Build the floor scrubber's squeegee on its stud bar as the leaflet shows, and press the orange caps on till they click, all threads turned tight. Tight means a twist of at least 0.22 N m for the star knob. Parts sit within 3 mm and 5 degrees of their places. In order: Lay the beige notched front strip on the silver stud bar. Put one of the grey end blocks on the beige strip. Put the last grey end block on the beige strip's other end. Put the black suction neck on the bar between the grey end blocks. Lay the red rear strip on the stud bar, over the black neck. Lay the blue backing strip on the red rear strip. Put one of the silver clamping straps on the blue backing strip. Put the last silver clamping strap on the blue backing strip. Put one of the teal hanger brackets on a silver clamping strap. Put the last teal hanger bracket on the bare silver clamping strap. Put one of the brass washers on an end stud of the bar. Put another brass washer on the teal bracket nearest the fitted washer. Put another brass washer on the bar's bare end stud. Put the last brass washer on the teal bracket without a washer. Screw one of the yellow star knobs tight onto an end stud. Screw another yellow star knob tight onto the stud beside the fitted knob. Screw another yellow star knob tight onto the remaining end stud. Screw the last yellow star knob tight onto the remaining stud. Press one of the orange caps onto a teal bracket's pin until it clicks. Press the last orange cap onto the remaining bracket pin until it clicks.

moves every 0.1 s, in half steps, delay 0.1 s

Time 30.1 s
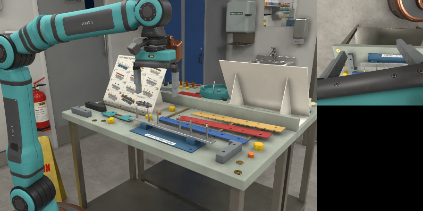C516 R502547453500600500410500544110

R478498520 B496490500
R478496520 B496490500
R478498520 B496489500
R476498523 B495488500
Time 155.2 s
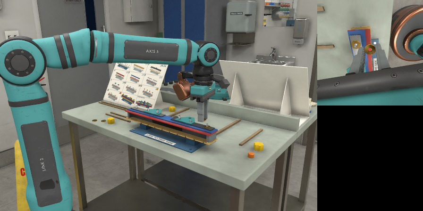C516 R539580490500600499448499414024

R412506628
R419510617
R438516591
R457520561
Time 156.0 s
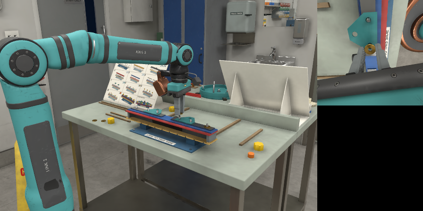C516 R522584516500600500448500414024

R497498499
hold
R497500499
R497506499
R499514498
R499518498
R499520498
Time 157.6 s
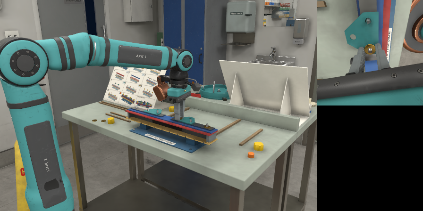C516 R522589516500600500448500414024

hold
R497498499
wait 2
R487480506
R473462514500500500507
R440450532502502499500
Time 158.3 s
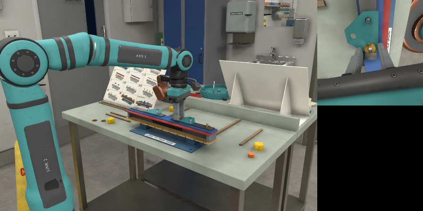C516 R521588517500600500448500414034

R409452550502504499500
R380466568500506500500
R367478577500508500500
R360488581
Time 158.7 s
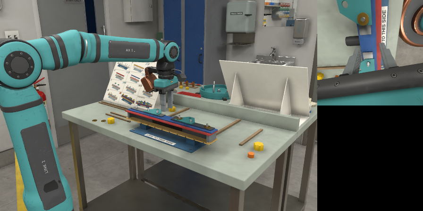C516 R507581525501600500446500416041

R358494582501506502500
R358498582501506502500
R358498583501508502500
R358498582501508502500
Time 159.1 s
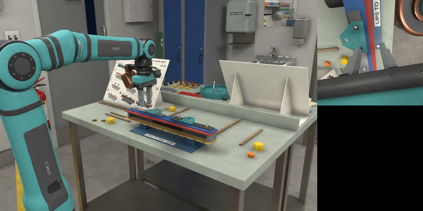C516 R487580537501600500444500417041

R357498582501508502500
R357500582501506502500
R357500582501506502500
R358500581501506502500
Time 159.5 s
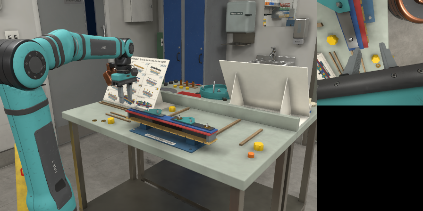C516 R461580552501600499440500420041

R359502582502506503500
R360512580502506503500
R362528581501506502500
R372556574501506502500
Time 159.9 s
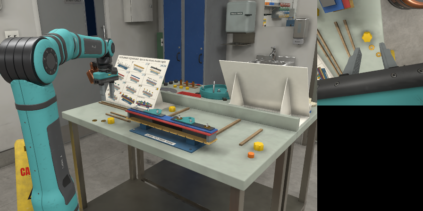C516 R439581566501600500437500422041

R388582563501506502500
R418606545
R448616528
R475604514501502502500
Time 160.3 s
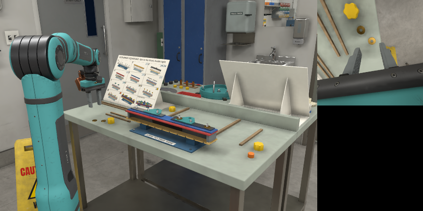C516 R421594576501600500435500424041

R491578505
R497544500
hold
hold
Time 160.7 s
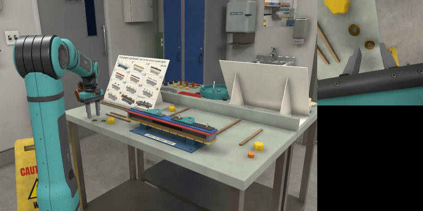C516 R419607577501600500434500425041

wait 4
R503498497
hold
hold
hold
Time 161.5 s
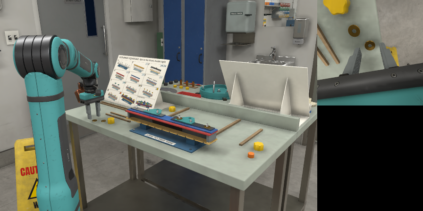C516 R419608577500600500434500425041

R502512496
R502524496
R502526496
R502518499
R502508499
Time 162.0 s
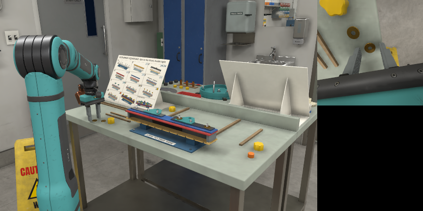C516 R419611577500600500434500425041

hold
hold
R500500497500500500460
hold
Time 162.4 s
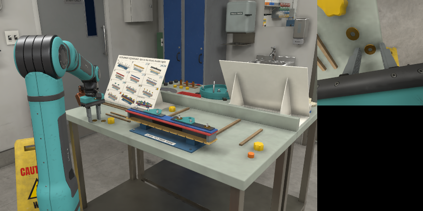C516 R420612577500600500434500425041

hold
hold
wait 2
R502478499
R503452497
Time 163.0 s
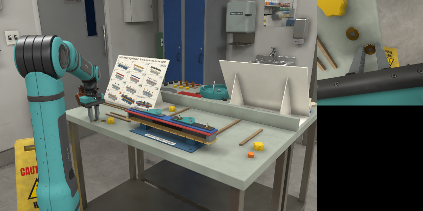C516 R420612577500600500434500425024

R512416495
R522390489
R545376482
R567378473
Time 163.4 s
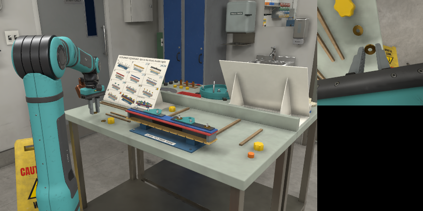C516 R422599576500600500434500425024

R593398464
R614424457
R630452451
R640474447
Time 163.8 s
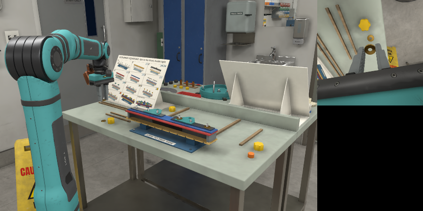C516 R437583571500600500434500425024

R644492446
R643500447
R634506450
R619510454
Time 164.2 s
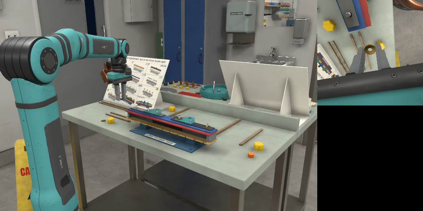C516 R459581563499600500434500425024

R592518465
R561520476
R532518488
R513510494
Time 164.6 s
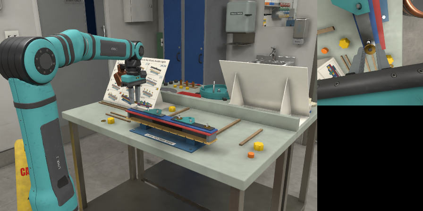C516 R474584557500600500434500425024

hold
hold
hold
R499504498
R499510498
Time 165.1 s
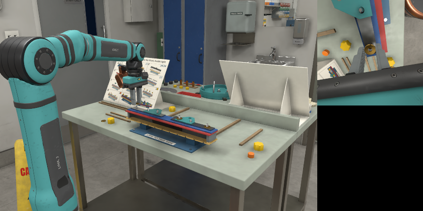C516 R475585557500600500434500425024

R499516498
R499518498
R499520498
R499518498
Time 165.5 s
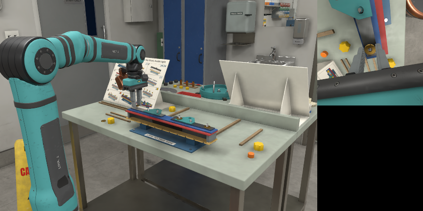C516 R475587557500600500434500425024

R500514497
R500506497
hold
hold
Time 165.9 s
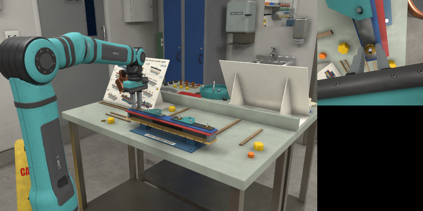C516 R475590557500600500434500425024

R499498498500500500510
hold
hold
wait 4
R491480502
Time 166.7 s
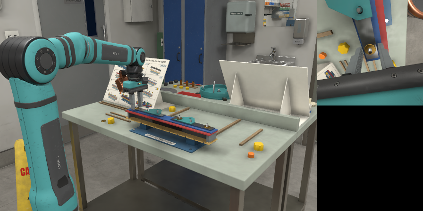C516 R475590557500600500434500425034

R477462507500500500507
R445450519
R413452534
R383466546
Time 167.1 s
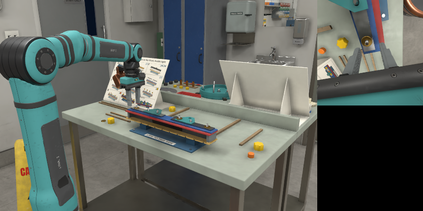C516 R470585559500600500434500425041

R366482553
R360500556
R360520553
R375552548
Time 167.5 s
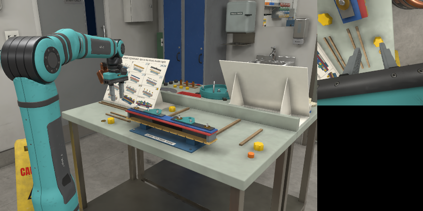C516 R449582568501600500434500425041

R394584540
R427608529
R456614517
R480596504
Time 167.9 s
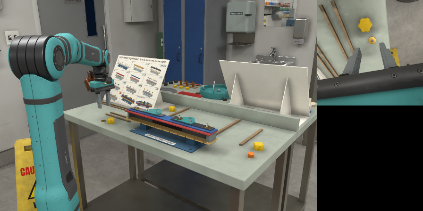C516 R433595574501600499434500425041

R492572499
R497540497
hold
hold
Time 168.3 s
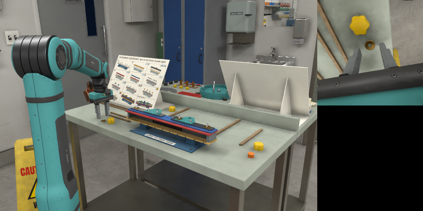C516 R431607575500600500434500425041

hold
hold
R502512499
R502524499
R502526499
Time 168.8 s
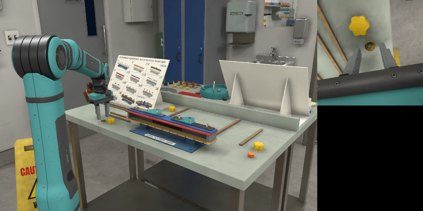C516 R431608575500600500434500425041

R499518498
hold
hold
R500500497
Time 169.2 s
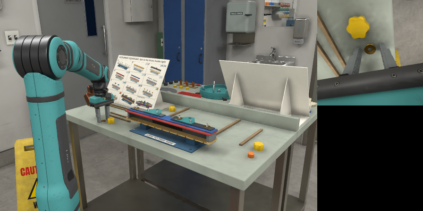C516 R431612575500600500434500425041

R502500499500500500460
hold
hold
hold
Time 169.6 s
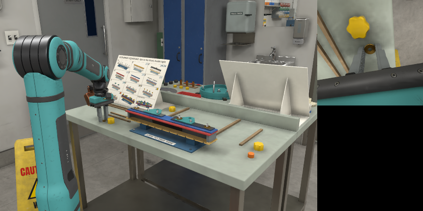C516 R431611575500600500434500425024

hold
hold
R500502497502500499518
hold
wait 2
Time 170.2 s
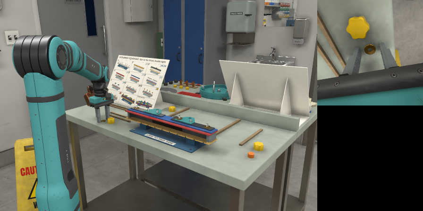C516 R431612575500600500434500425041

hold
hold
R502482499
R500468497
R500466497
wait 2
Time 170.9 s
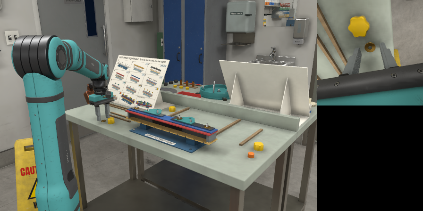C516 R431609575500600500434500425041

hold
hold
R502510499
R502522499
R502526499
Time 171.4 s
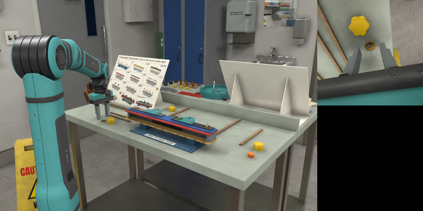C516 R431608575501600500434501425041

R499520498
hold
hold
hold
